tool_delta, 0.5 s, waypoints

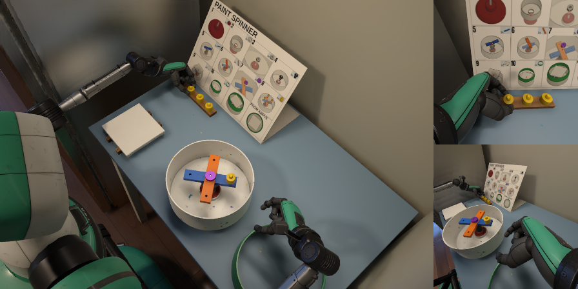R 121 923 366, -61 77 21, 32 0 95, 27, tips 15 18 124, 15 75 125, 6 43 74, -10 40 66, -22 39 60. L -87 1063 909, 50 80 -34, -57 1 -82, 11, tips 15 -27 124, 15 -63 126, 6 -44 73, -10 -40 65, -21 -40 58. Base. Camera 1096, 1 85 53, 100 -1 0

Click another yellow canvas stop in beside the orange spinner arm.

R500500500500500500501t500499500i500500500m500500500r500500500l500500500 L505500493500500500489t502480494i504520493m500500494r500500494l501499496
